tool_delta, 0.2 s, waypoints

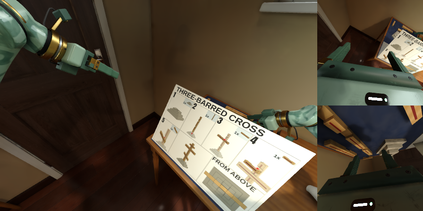R 452 445 391, -43 70 57, -80 -1 -60, 65. L -189 168 368, 43 71 57, 84 -8 -54, 110. Base. Camera 522, 0 66 75, 100 0 0

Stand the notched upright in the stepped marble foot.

R528472474492502494493 L500500500 B500500500
